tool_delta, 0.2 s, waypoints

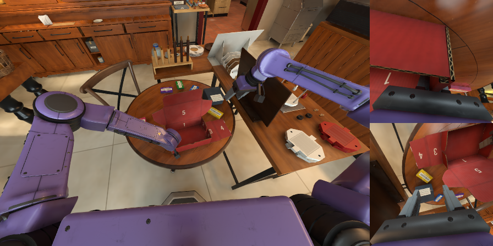R 229 406 439, -23 94 27, -95 -15 -29, 56. L -93 636 341, -15 85 50, -96 0 -29, 13. Base. Head -4 55. Camera 660, 0 82 57, 100 0 0

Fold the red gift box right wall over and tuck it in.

R516449552499501501500 L501500502500499500491 B500500500 E500500
